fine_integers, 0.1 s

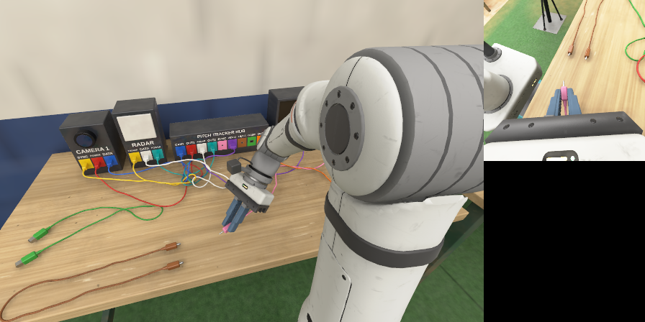R 357 91 61, -30 55 -78, 88 48 -1, 12. Base. Head -12 38. Camera 8 133 530, 77 -16 -61, -20 -98 0
35746,9065,6112,-12894,-21627,-4469,1173,0,0,0,-2023,6588

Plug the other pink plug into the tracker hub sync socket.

36433,9004,6690,-13244,-21403,-4709,0,16,0,0,-2011,6593
